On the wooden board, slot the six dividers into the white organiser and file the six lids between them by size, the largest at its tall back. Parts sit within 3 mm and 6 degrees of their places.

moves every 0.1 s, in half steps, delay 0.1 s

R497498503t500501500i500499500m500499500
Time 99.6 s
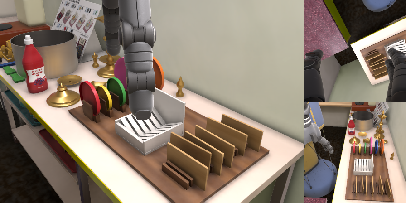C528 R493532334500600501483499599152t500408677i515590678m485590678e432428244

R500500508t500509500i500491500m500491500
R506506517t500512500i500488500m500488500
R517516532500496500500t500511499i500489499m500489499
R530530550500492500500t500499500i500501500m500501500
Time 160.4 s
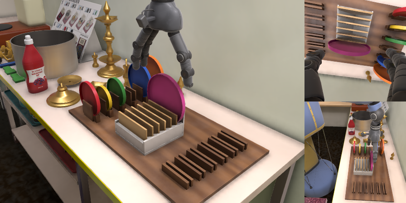C528 R506571432502600502429500571151t500412677i515586678m485586678e484450328

R479488603t500501500i500499500m500499500e497502601
R477506607499500501500t500503501i500498501m500497501e494510606
R476516606t500499500i500501500m500501500
R476524603t500502500i500498500m500498500
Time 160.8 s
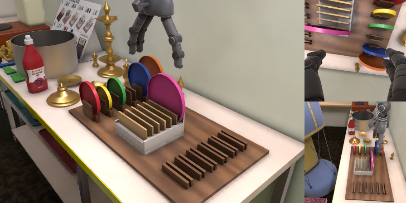C528 R502569454500600500430500571146t500415678i515584679m485583679e482448349

R480530596t500505501i500496501m500495501
R482538581500498500500t500507502i500494502m500494502
R484538561t500498499i500502499m500501499e494532565
R491530536t500500499i500500499m500500499
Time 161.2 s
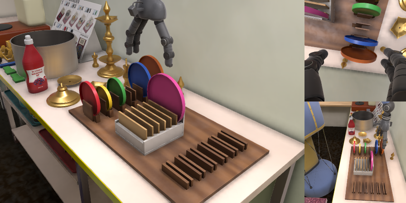C528 R498577473499600499429500570137t500420679i515580680m485579680e481456369

R495520514t500496498i500504498m500503498
R497508503i500501499m500503499
hold
hold
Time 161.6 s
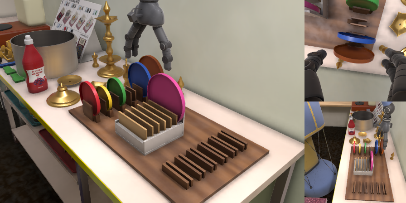C528 R498581476500600500429500570143t500416677i515582678m485582678e480459375

hold
R499508501
R500522500t500502500i500499500m500499500
R500536500t500505501i500497501m500496501
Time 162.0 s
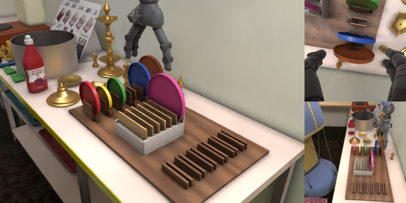C528 R498582476500600500429500570144t500416677i515582678m485583678e480459374

R499544501t500504500i500497500m500496500
R497538500t500511500i500489500m500489500
R497522500i500489500m500489500
R497508500t500507500i500490500m500490500
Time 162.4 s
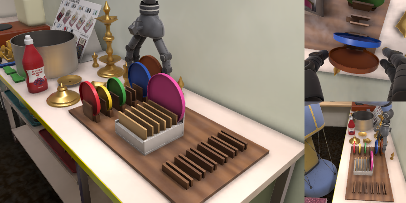C528 R498590476500600500429500570127t500425677i515574678m485574678e482465375

Rt500496500i500503500m500501500
Rt500500502i500502501m500499502
Rt500505502i500500501m500498502
Rt500505502m500496501
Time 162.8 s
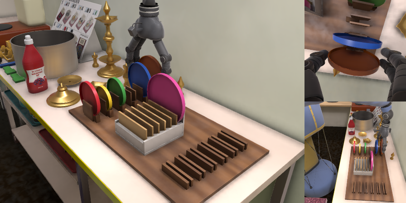C528 R498591476500600500429500570127t500423678i515572679m485573679e482466375

Rt500508500i500494500m500492500
R497492500
R499482501
R499464501t500508501i500497500m500490501e493478502
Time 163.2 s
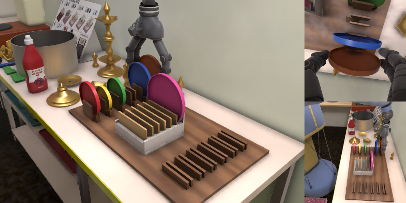C528 R498590476500600500429500570122t500425677i515567679m485573678e482466375

R497444500t500508501m500489501
R497424497i500497500m500488501
R495412493
R492404485
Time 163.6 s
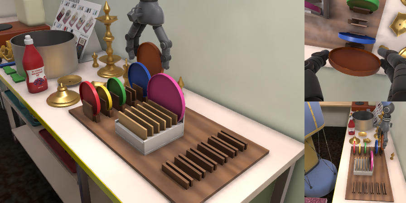C528 R498578476500600500429500570120t500426677i515564679m485573678e480458374

R486402471e485440467
R483408454e477422454
R478422436e472416442
R477440419e483438424
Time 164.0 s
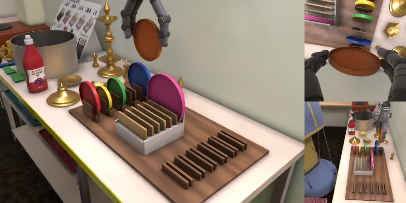C528 R495558468500600501429500570120t500426677i515563679m485573678e477444365

R479460407e496464410
R486482400
R495502397
R505518401
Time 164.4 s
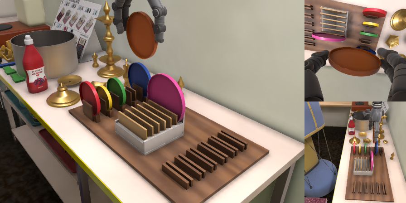C528 R491551447500600501429500570120t500426677i515563679m485573678e474433346

R516534406e511516420
R528548417
R538558429499498499500
R540564447
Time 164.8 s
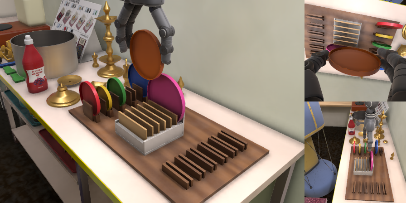C528 R496560428500600501429500570120t500426677i515563679m485573678e477436327

R538564467e526556478
R526552483e525552491
R511536494e515534498
R503516500
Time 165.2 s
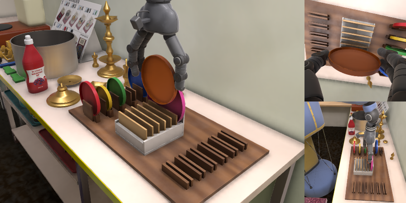C528 R504573421500600500428500570120t500426677i515563679m485573678e482447321

R499504501500500500500
hold
hold
R500502503
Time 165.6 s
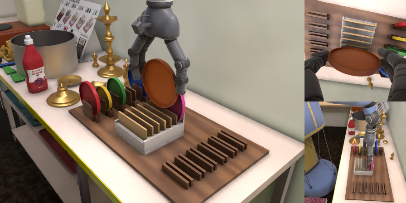C528 R504574421500600500428500570120t500426677i515563679m485573678e482448321

R500506503
R499510504
R497516503
R497532500
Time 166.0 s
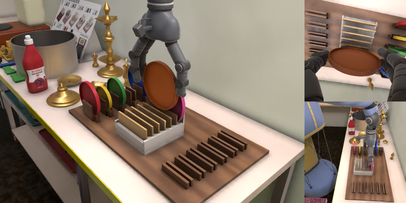C528 R504576421500600500428500570120t500426677i515563679m485573678e483449322

R497546500
R499546501
R499538501
R497524500e506514505
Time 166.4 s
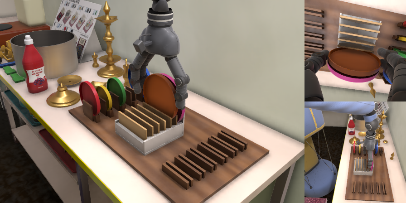C528 R504586421500600500428500570120t500426677i515563679m485573678e486455323

R496510502t500506501m500491501
R496504502t500502500m500497500
R496504502t500499500i500501500m500501500
R499502501t500498500i500503500m500502500
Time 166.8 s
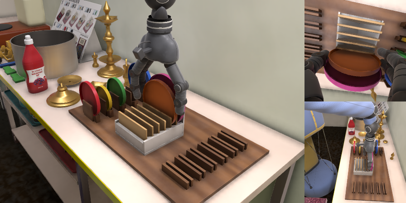C528 R504589421500600500428500570121t500425677i515563679m485574677e486457324

Rt500497500i500504500m500503500
Rt500496500i500505500m500504500
Rt500495500i500513500m500506501
Rm500504501
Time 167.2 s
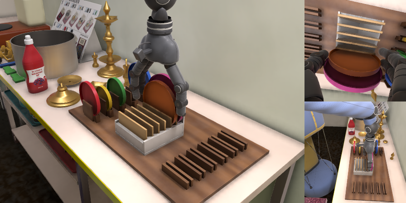C528 R504590421500600500428500570129t500421677i515568679m485578678e486457324

R499492501i500509499m500501500
R499482501m500499500
R497464503
R495438506
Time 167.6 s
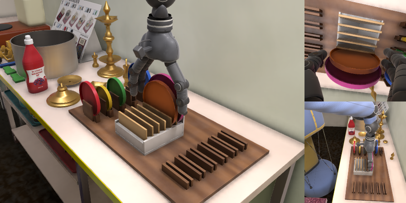C528 R504587421500600500428500570139t500418677i515579679m485580678e486457324

R492418517
R487410537e480450525
R480418560t500502500e482454549
R471448585t500505501i500498501m500497501e490474573
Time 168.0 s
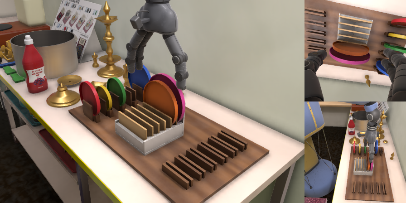C528 R503570426500600501428500570139t500418677i515580678m485580678e482448325

R467480600t500502500i500501500m500499500
R466508605t500502500i500498500m500498500
R464526603500502500500t500505501i500496501m500496501
R466540599t500507501i500494501m500494501e502532598
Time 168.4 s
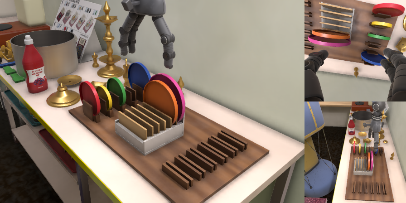C528 R496568448500600500428500570134t500422677i515578679m485578678e481445343

R467546592t500498499i500502499m500501499
R472550578t500499500i500501500m500500499
R480548557t500496499i500502499m500502499
R489536533t500499499i500499499
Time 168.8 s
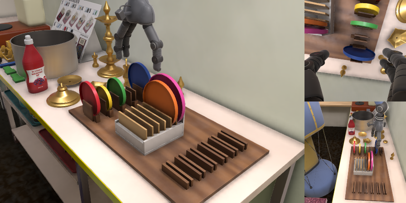C528 R490578466499600499429500570131t500423677i515577679m485576678e481453363

R492522514
R496510504
hold
hold
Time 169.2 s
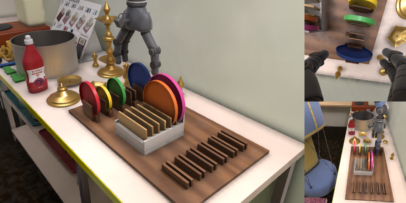C528 R489583469500600500429500570131t500422676i515576678m485576678e482457368

R497508500
R497520500t500501500i500499500m500499500
R499536499t500504501i500496501m500497501
R500542500t500503500i500496500m500497500e506526511
R499536501t500511500i500489500m500489500
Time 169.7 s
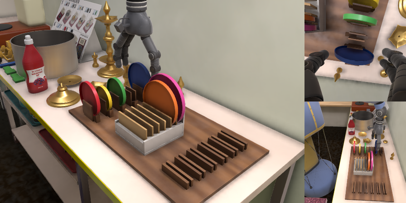C528 R489587469500600500429500570129t500424677i515575678m485575678e483460368

R496522502t500510500i500489500m500489500
Rt500508500i500495500m500489500
R499500501t500494500i500495500m500501500
Rt500497500i500499500m500499500
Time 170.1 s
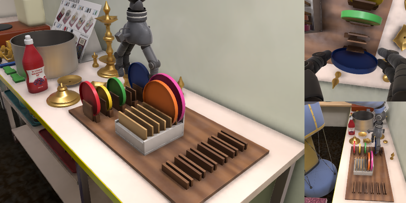C528 R489593469500600500429500570111t500431676i515564678m485566678e483463369

Rt500502501i500497500m500497500
Rt500507501i500495500m500493500
R497494500
R497484500t500509500i500493500m500490500
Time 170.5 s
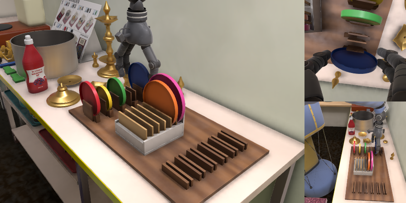C528 R489593469500600500429500570111t500430677i515561678m485566678e484463369

R497466500t500510500i500494500m500489500
R499444501i500495500
R496428496m500487500
R489414479m500487501e486446471
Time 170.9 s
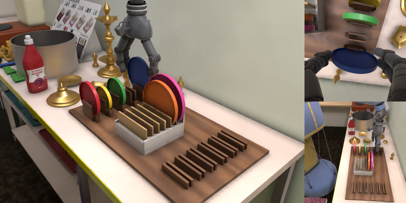C528 R489587469500600500429500570105t500432677i515554678m485566677e483459367

R484414455m500488501
R480426430t500507501m500489501
R481446412t500506501i500501500m500490501
R486466400499498501500t500504500i500502500e501472405
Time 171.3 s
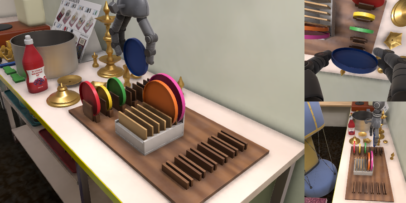C528 R486570460500600501429500570105t500432677i515553678m485566678e480448356

R495482397i500503500m500491501e500482402
R507496395t500504500e503496402
R521508397t500505501i500501500e505506406
R539518405t500507501i500499500m500490501e504512416
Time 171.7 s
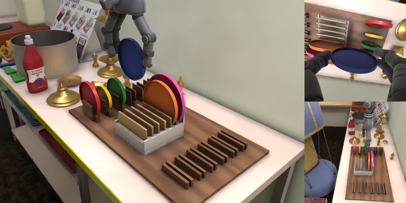C528 R485565437500600501428500569107t500431676i515555678m485565678e481443334

R551528422t500509501i500498500
R554536444499498499500t500510501i500497500m500489501
R550536467m500488500
R531530485
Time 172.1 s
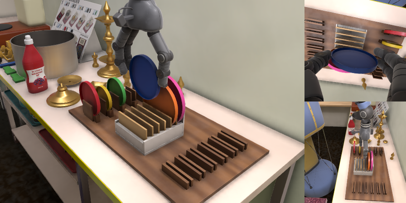C528 R496571420500600501428499569106t500432677i515554678m485566678e482447319

R513518495t500508500m500489500
R500506500t500507500i500501500
Rt500506500m500490500
Rt500505501i500502500m500491501
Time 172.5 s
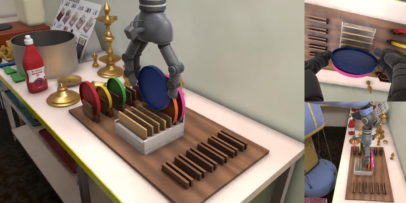C528 R500576418500600500427500569105t500432676i515553678m485566678e483450318

R499498501t500504501i500503500m500492501
Rt500503501i500503500
Rt500504500
R497498503t500508500i500499500m500490500
Rt500510501i500497500m500489501
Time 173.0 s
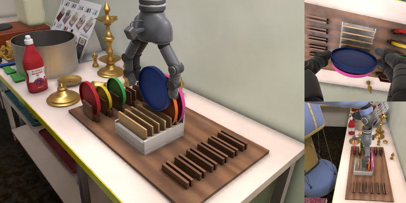C528 R500576418500600500427500569108t500430676i515556678m485565678e483450318

Rt500510501
Rm500488501
Rt500508501m500488501
Rm500489500
R499500501499500501500t500507500
R500504503497500503500i500501500
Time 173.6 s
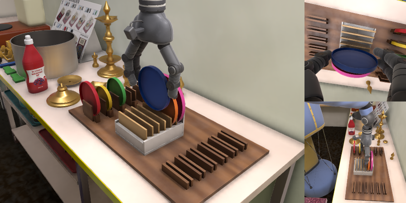C528 R500576418500600500427500569105t500432677i515553678m485566678e483450318

R500510503t500505501m500490501
R500516503i500502500m500491501
R499528501t500504501i500502500m500492501e509520508
R499542501t500505500e510526510
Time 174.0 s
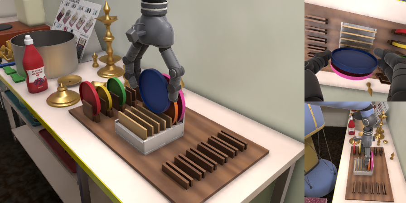C528 R500579418499600499427500569106t500431677i515554678m485566678e484452320

R497546503t500507500i500499500m500490500e513532507
R496542502t500509500i500498500m500488500e513532507
R497526500t500509501
R497512500t500507501m500490501
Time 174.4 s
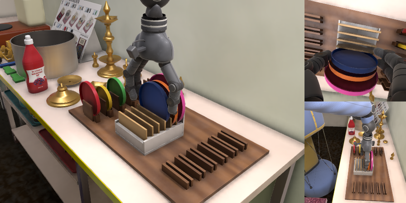C528 R500589418499600499427500569106t500431676i515554678m485565678e486457322

R499504501t500503500i500501500m500496500
R499504501t500499500m500501500
R499502501t500498500i500503500m500502500
Rt500497500i500504500m500503500
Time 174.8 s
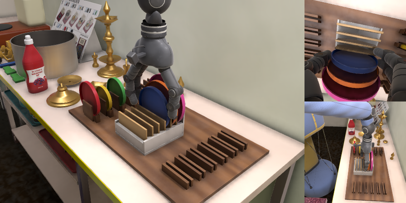C528 R500591418499600499427500569107t500431676i515554678m485567677e487459322

Rt500496500i500505500m500503500
Rt500492500i500517500m500509500
Rt500495500i500516500m500507500
Rt500498500m500503500
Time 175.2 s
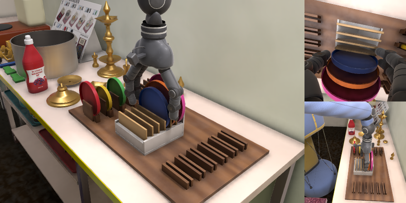C528 R500591418499600499427500569118t500426676i515562679m485571678e487459322

R499486501t500501500
R496470502
R490448505i500501500
R482432508e484460499
